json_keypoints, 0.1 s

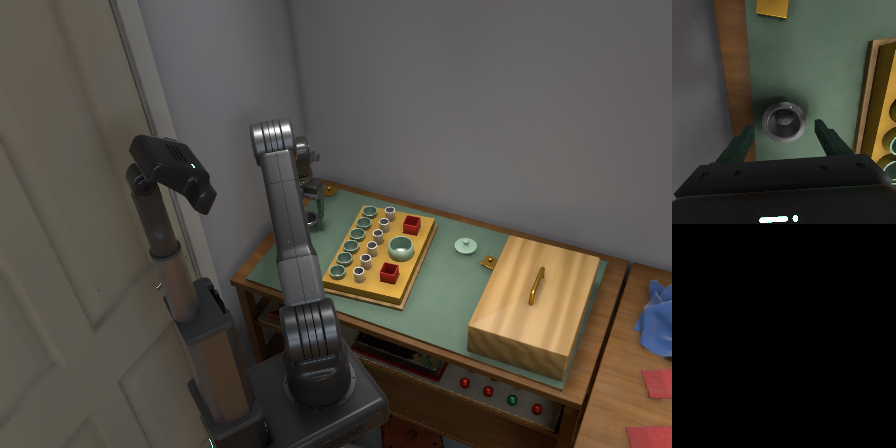R 326 588 74, 0 0 -100, 63 -78 0, 86. Base. Camera -276 -917 1445, 31 68 -66, 87 -49 -9
{"arm": {"points": [325.6, 588.0, 193.8, 292.2, 629.6, 73.9, 359.0, 546.8, 73.7]}, "base": [0.0, 0.0, 0.000]}

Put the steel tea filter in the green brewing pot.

{"arm": {"points": [325.8, 587.9, 190.6, 292.4, 629.5, 70.6, 359.2, 546.7, 70.5]}, "base": [0.0, -0.2, 0.000]}
